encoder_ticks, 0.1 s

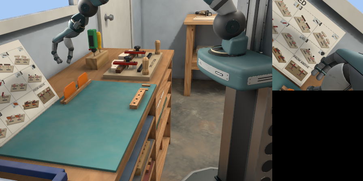R joints 22 34 93 15 10, 679 -223 988, 5 9 -100, 87 -50 0, 24, tips 15 27 124, 24 66 125, 6 66 125. Torso joints 635. Base. Camera 671 858 1284, -24 -89 -39, -96 27 -3
2298,2432,3105,2223,2160,24,15,27,124,24,66,125,6,66,125,635,0,0,2048

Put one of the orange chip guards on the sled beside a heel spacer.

2299,2440,3102,2218,2159,24,15,27,124,24,66,125,6,66,125,635,0,0,2048
